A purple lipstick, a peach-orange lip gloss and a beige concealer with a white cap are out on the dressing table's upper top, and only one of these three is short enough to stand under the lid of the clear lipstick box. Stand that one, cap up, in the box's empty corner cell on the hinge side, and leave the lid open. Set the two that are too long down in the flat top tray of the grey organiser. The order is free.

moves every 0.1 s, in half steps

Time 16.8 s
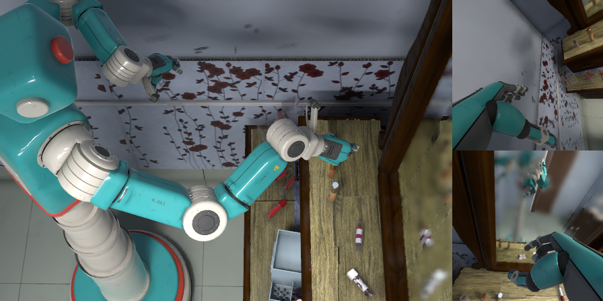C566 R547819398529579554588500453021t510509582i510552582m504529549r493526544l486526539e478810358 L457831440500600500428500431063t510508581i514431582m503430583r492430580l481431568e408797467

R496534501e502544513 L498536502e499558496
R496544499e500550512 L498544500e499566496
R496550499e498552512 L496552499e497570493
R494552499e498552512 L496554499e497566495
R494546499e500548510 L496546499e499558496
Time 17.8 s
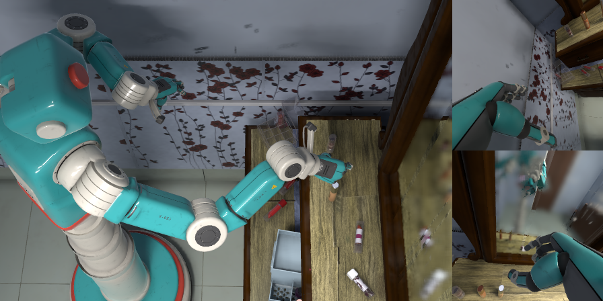C566 R547844398529579554588500453021t510509582i510552582m504529549r493526544l486526539e477836361 L457855440500600500428500431063t510508581i514431582m503430583r492430580l481431568e407828465

R496540499e502546509 L498542502e500554498
R496542499e502546509 L498544500e501554496
R494542499e502546509 L496542499e503552496
R494542499e502546509 L496542499e500552498
R496540499e502544509 L496540499e503552496
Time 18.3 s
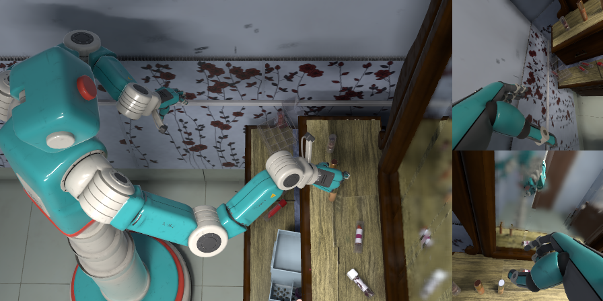C566 R547855398529579554588500453021t510509582i510552582m504529549r493526544l486526539e477848362 L457867440500600500428500431063t510508581i514431582m503430583r492430580l481431568e407843465

R496540499e502544509 L498540500e503552496
R496538499e504542509 L498538500e503550496
R496538501e502542509 L496540499e501550496
R496536501e504540509 L496538499e500548498
R496536499e502542509 L496538499e502548498
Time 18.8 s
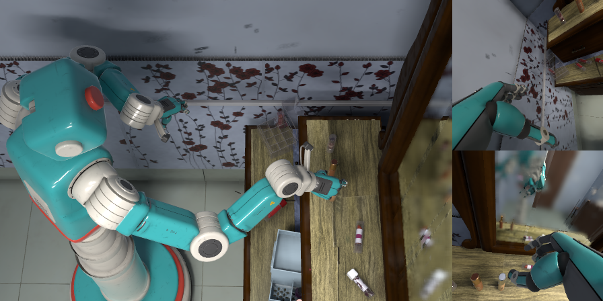C566 R547866399529579554588500453021t510509582i510552582m504529549r493526544l486526539e477860363 L457878440500600500428500431063t510508581i514431582m503430583r492430580l481431568e407856464

R496536499e504542509 L498538500e503550496
R496538499e502544509 L498540502e501552496
R496538499e502544509 L496540499e501552496
R496538499e502544509 L496540499e503552496
R496540499e502546511 L498540500e503554494
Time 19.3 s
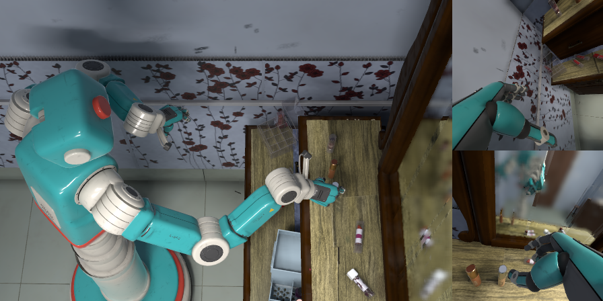C566 R547877398529579554588500453021t510509582i510552582m504529549r493526544l486526539e477872364 L457889440500600500428500431063t510508581i514431582m503430583r492430580l481431568e408870463

R496538499e502546511 L498538500e503552496
R496532499e506542511 L496532499e506542501
R496522499e506536511 L496524499e509530506
R496512499e504524511 L498514500e507518505
Re502510511 Le504506503
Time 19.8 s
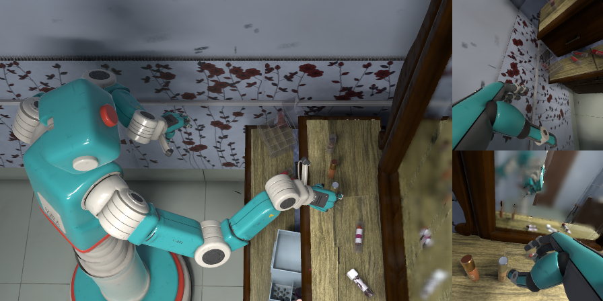C566 R547884398529579554588500453021t510509582i510552582m504529549r493526544l486526539e478883366 L457896440500600500428500431063t510508581i514431582m503430583r492430580l481431568e409880463

hold
hold
hold
R502514509
R507528518502502500500
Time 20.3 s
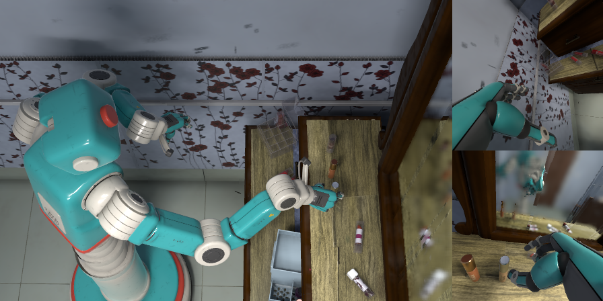C566 R547886399529579554588500453021t510509582i510552582m504529549r493526544l486526539e478883367 L457896440500600500428500431063t510508581i514431582m503430583r492430580l481431568e409880463

R510540522
R509546524t500502500i500499500
R508538520t501508500i501493500m500500499r500500499
R505526515t500501500i500500501m499500500r500500499 L496500499
R500512508t500506500i500495500m500500499
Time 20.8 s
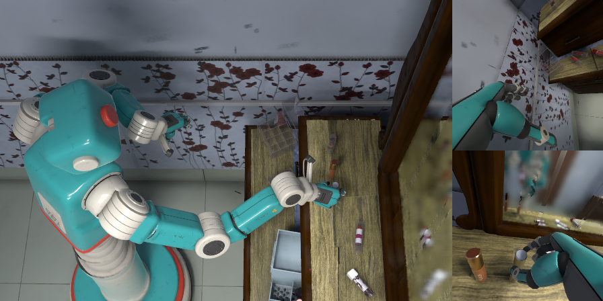C566 R550896405529579554588500452016t510513582i510550583m504529548r494526543l486526539e477884372 L457896440500600500428500431063t510508581i514431582m503430583r492430580l481431568e409880463

Rt500498500i500501500m500500501r500500501
hold
Rt500504500i500495500
Rt500505500i500496500
Ri500495500
Rt500504500i500495500
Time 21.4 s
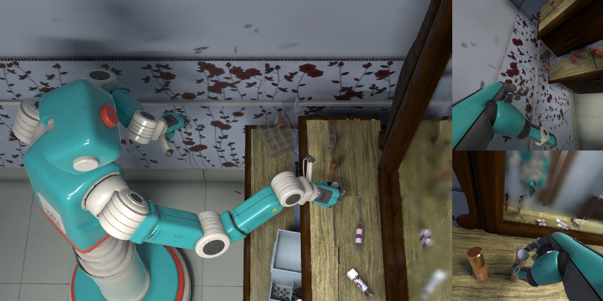C566 R550896405529579554588500452010t510517582i510546583m504529549r494526544l486526539e477885372 L457896440500600500428500431063t510508581i514431582m503430583r492430580l481431568e409880463

Rt500504500
Ri500495500
Rt500504499i501495499r500500499
Rt501509497i502490497m500500498r500500498l500500499
Rt501511496i502489496l500500498
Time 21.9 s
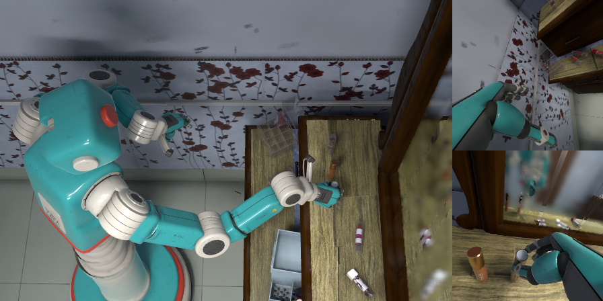C566 R550896405529579554588500452006t510519582i511542583m504529548r494526543l486526539e477885372 L457896440500600500428500431063t510508581i514431582m503430583r492430580l481431568e409880463

Rt501513496i502488496m500500498r500500498
Rm500500498r500500498l500500498
R496498499m500500498r500500498
Rt501512497m500500498r500500498l500500498
R496494499
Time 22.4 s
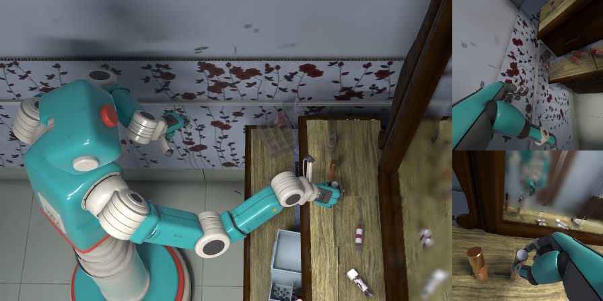C566 R550896405529579554588500452006t510520582i511542583m504529546r494526540l486526536e477885372 L457896440500600500428500431063t510508581i514431582m503430583r492430580l481431568e409880463

R494478497m500500498r500500498
R489460494
R469446480500504500500
R447444461500508500500t503512496m500500498r500501499l500501499
R427456445500512500500
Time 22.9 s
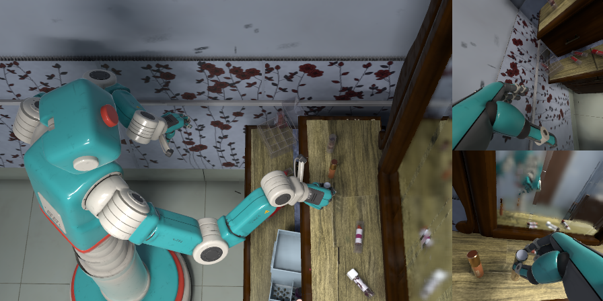C566 R543885399531579553586501449006t510520582i511542583m504529543r494527538l486527535e476885369 L457896440500600500428500431063t510508581i514431582m503430583r492430580l481431568e409880463

R414470438500512500500
R409480435500514500500
R411488434500514500500
R426514432500514500500e439528455
R442544434500516500500
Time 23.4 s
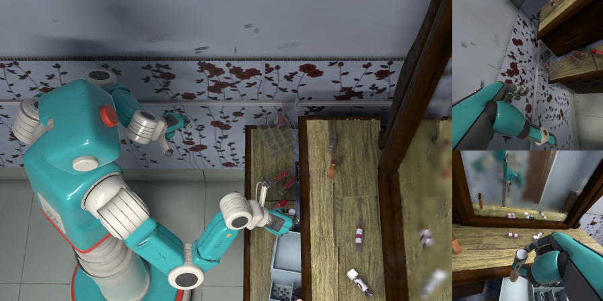C566 R522884382538578549579500438006t511520582i511542583m504529542r494527538l486527534e463893356 L457896440500600500428500431063t510508581i514431582m503430583r492430580l481431568e409880463

R466574442500516500500
R489594453500514500500
R499604463500512502500
R499604473498512500500
R499596484498508500500
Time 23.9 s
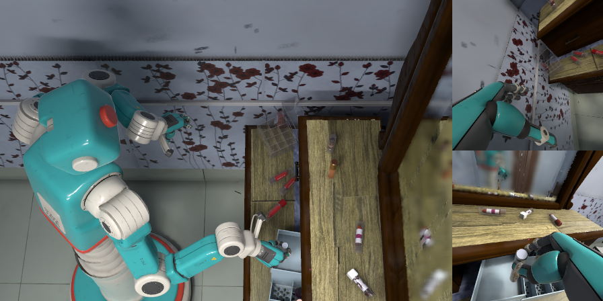C566 R520910371544579544571500429006t511520582i511542583m504529542r494527538l486527534e444900354 L457896440500600500428500431063t510508581i514431582m503430583r492430580l481431568e409880463

R497584493500504500500e476508509
R496562497500504500500e488504508
R498538500
R498518500
hold
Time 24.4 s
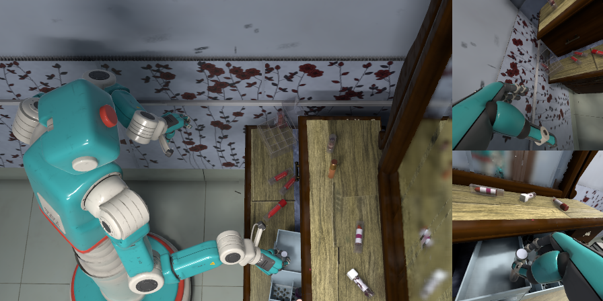C566 R520922370544579543569500428005t512520582i512542583m504529542r494527538l486527534e440901356 L457896440500600500428500431063t510508581i514431582m503430583r492430580l481431568e409880463

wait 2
Rt501508498i500491497m500501499l500500499
Rt500503499i500497499m500501500l500500499
Rt500499500i500501500m500499500l500500501
Rt500497500i501503500m500499501l500500501
Rt500495500i501505500
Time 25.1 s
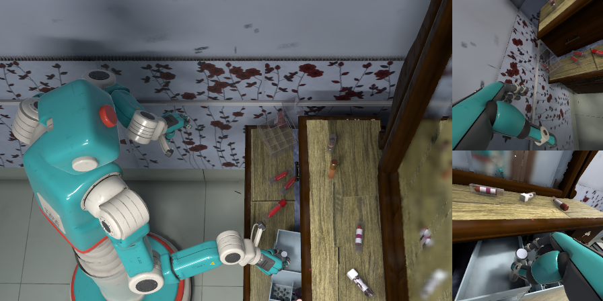C566 R520922370544579543569500428008t512518582i511544583m504529542r494527538l486527535e440901356 L457897440500600500428500431063t510508581i514431582m503430583r492430580l481431568e409880463

Rt499489500i500510500m500500503r500499502l500500501
Rt499492500i499508500m500500504r500499504l500500502
Rt499495500i498505500m500500504l501499503
Rm500500504r500500503l501499503
Rr500500502
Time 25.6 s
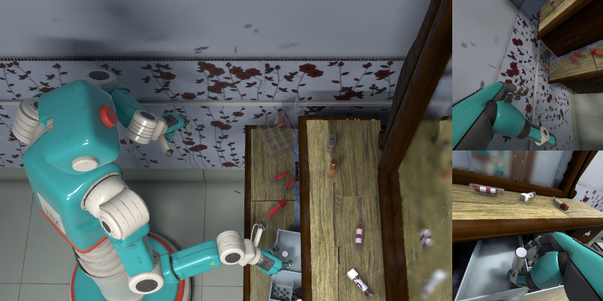C566 R520922370544579543569500428022t511509582i510553583m504528548r494526542l486526538e440901356 L457896440500600500428500431063t510508581i514431582m503430583r492430580l481431568e409880463

Rt499500500l500500501
Rl500500501
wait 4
R500498500
hold
hold
hold
R493478496
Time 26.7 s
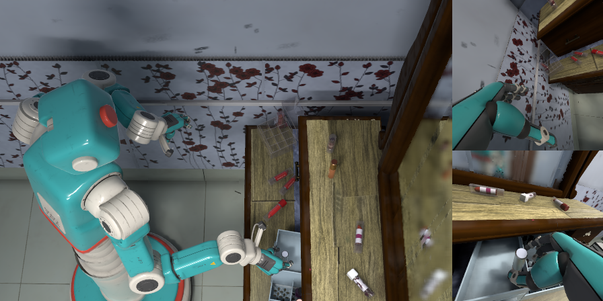C566 R521922370544579543569500428022t510509582i510553583m504528548r494526543l486526539e440901356 L457896440500600500428500431063t510508581i514431582m503430583r492430580l481431568e409880463

R489456494
R487430495498498500500
R487418502494496499500
R494434509484490497500
R501462516474484497500
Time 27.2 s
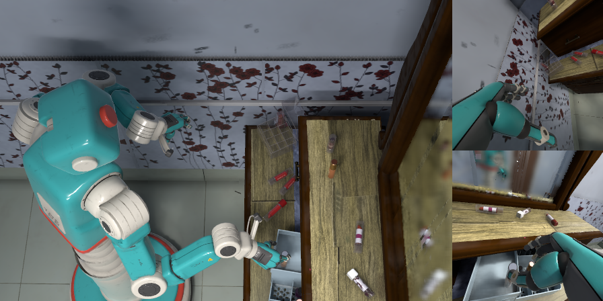C566 R518906370543581540572496430022t510509582i510553583m504528548r494526543l486526539e443900353 L457896440500600500428500431063t510508581i514431582m503430583r492430580l481431568e409880463

R505476525468480498500
R506476532468480498500
R509476536468480498500
R509476536468480498500e545486499
R509476536468478496500
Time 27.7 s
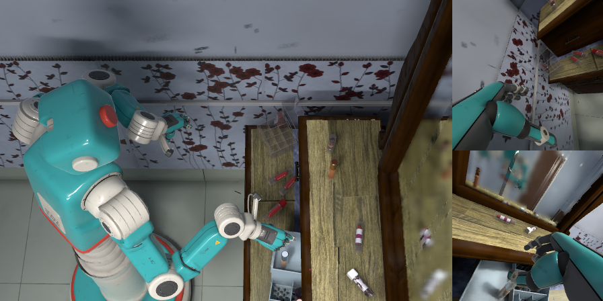C566 R521901378539589522583476449022t510509582i510553583m504528548r494526543l486526539e452897352 L457897440500600500428500431063t510508581i514431582m503430583r492430580l481431568e409880463

R509476538468478496500
R511476539468480498500
R511476539466480497500
R509478538468480498500
R509478538468480496500
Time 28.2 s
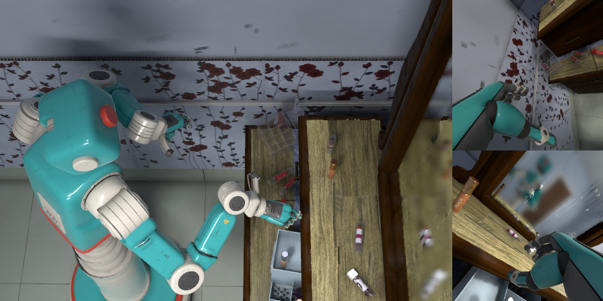C566 R524895388539592502589462475022t510509582i510553583m504528548r494526543l486526539e463893354 L457897440500600500428500431063t510508581i514431582m503430583r492430580l481431568e409880463

R509476538468480496500
R509476536468478498500
R509478536468478498500
R507478538468480498500
R507478538468480496500
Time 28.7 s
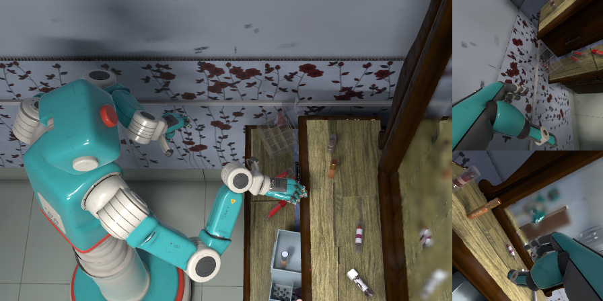C566 R527889398543588482590457504022t510509582i510553583m504528548r494526543l486526539e472888360 L457896440500600500428500431063t510508581i514431582m503430583r492430580l481431568e409880463

R509478538468480496500
R508480534468480498500
R506484532468480498500
R504488529468478498500
R504490531468478498500
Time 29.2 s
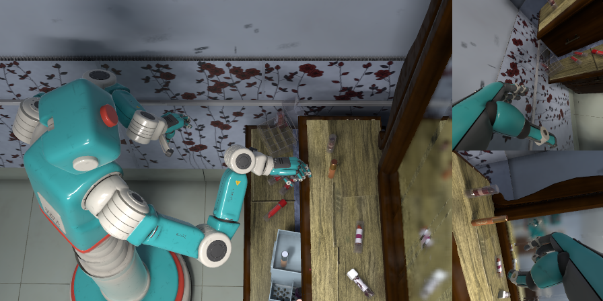C566 R530885406550579466585460534022t510509582i510553583m504528548r494526543l486526539e477884366 L457897440500600500428500431063t510508581i514431582m503430583r492430580l481431568e409880463

R507492536468480496500
R510492543468480496500
R511496547468480498500
R511502547468480498500
R510508543468480498500
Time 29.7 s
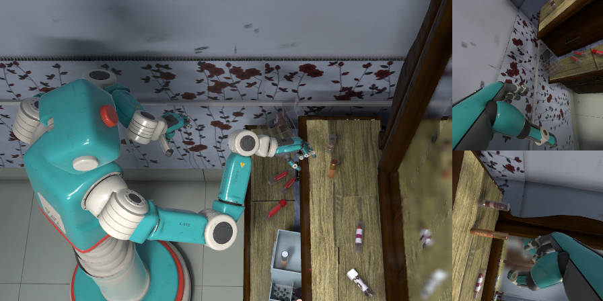C566 R534884417560566454576472559022t510509582i510553583m504528548r494526543l486526539e480880375 L457897440500600500428500431063t510508581i514431582m503430583r492430580l481431568e409880463

R509510538468478498500
R508512534468478498500
R509512528468480496500
R511512525470480496500
R515514519472482497500
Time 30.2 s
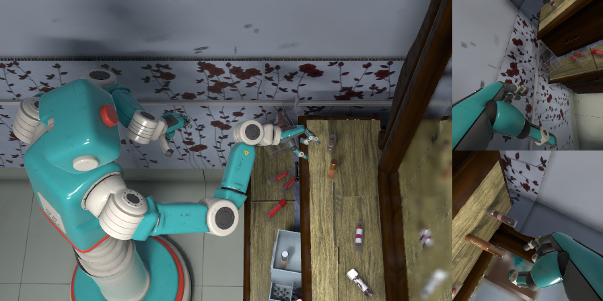C566 R537886425569551449564489576022t510509582i510553583m504528548r494526543l486526539e481878381 L457896440500600500428500431063t510508581i514431582m503430583r492430580l481431568e409880463

R521518508478486498500
R525518497486490499500
R515510495492496500500
hold
hold
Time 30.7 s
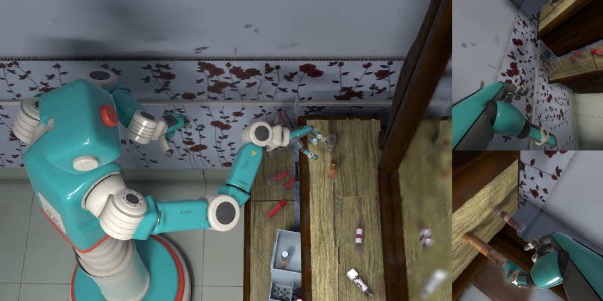C566 R542890427574542448557500582022t510509582i510553583m504528548r494526543l486526539e481876382 L457896440500600500428500431063t510508581i514431582m503430583r492430580l481431568e409880463

R496498499
R498500498
R506506491
R516514483500498498500
R525522476
R529524475i500499500
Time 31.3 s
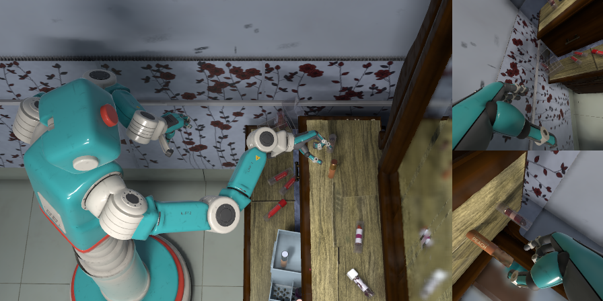C566 R546893424575542449556500583022t510509582i510553583m504528548r494526543l486526539e482877381 L457896440500600500428500431063t510508581i514431582m503430583r492430580l481431568e409880463

R525520478t500506499i500493499
R515514485t500503500i500497500
R506506491t500506499i500494499
Rt500499500i500501500
hold
